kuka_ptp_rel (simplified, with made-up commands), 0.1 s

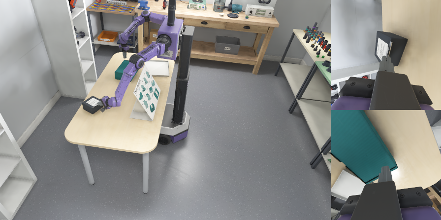R joints 93 21 66 89 -63 -80 25, 500 -54 143, 0 0 -100, 90 -44 0, 0. L joints 90 62 0 52 -125 73 -67, 484 639 96, 81 -30 -49, -46 18 -87, 0. Torso joints 797. Base. Camera -243 1954 1315, 11 -74 -66, -98 -19 6

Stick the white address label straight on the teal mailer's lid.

R: PTP_REL {A1 0.12, A2 0.23, A3 -0.03, A4 0.40, A5 -0.13, A6 0.08, A7 0.14}
L: PTP_REL {A1 4.48, A2 0.81, A3 -2.44, A4 2.46, A5 -1.12, A6 -0.96, A7 0.03}
L: GRIP(0.0)
SET_base({forward 0.0, left 0.0, turn_left -0.06})
